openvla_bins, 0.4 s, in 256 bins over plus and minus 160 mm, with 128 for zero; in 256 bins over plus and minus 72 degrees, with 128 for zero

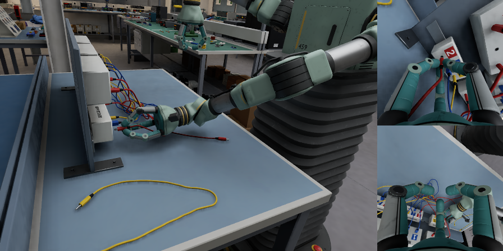R -1 -286 895, -8 89 45, 45 44 -78, 26, tips 0 -21 133, 18 10 133, -19 11 133. L -174 9 672, -90 22 -38, -1 -87 -49, 5, tips 0 14 146, 9 -4 146, -7 -4 146. Base. Camera 384, 8 -89 -46

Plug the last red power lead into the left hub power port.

128 128 128 128 128 128 47 128 128 128 128 128 128 128 128 128 122 130 125 127 127 129 0 128 128 128 128 128 128 127 128 128 128 128 128
